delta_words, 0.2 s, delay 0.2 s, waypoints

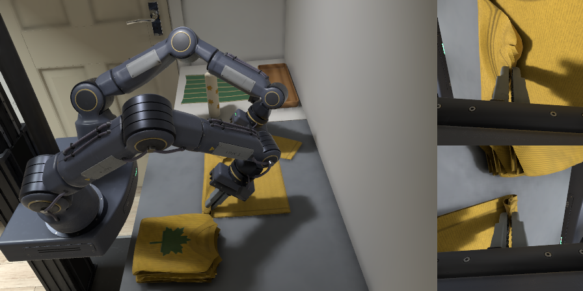R -79 732 700, -63 77 -1, -77 -63 -1, 4. L -22 730 945, -63 78 -1, 78 63 1, 3. Base. Camera 1538, -5 61 79, 100 8 0

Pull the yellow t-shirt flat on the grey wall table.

R down 2 tipleft 1 close 1 L right 2 down 4 tipleft 1 close 1 B500500500
